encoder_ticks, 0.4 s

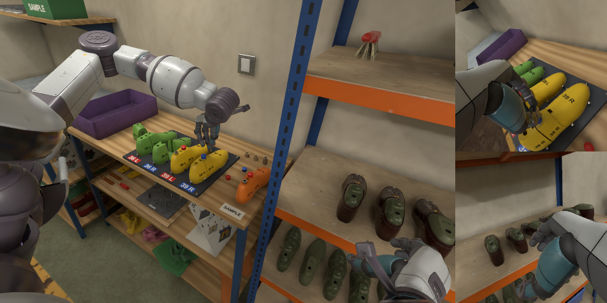R joints 71 79 -35 131 -132 49 -86, 689 -281 1082, 39 58 -71, 91 -38 19, 80, tips 21 8 153, 30 108 155, 6 108 154. L joints 149 52 -120 117 83 -112 152, 638 348 1019, 2 6 -100, 7 -100 -6, 9, tips 21 -43 153, 30 -75 155, 6 -70 153. Torso joints 391. Base. Camera 268 -335 1514, 47 68 -57, 84 -54 4
2860,2951,1649,3542,552,2600,1067,80,21,8,153,30,108,155,6,108,154,3749,2641,680,3383,2993,775,3781,9,21,-43,153,30,-75,155,6,-70,153,391,0,0,2048

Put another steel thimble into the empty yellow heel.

2861,2951,1649,3541,552,2602,1067,80,22,8,153,30,108,155,6,108,154,3742,2668,671,3473,3022,759,3874,0,26,-53,150,30,-66,152,6,-70,153,390,0,0,2048
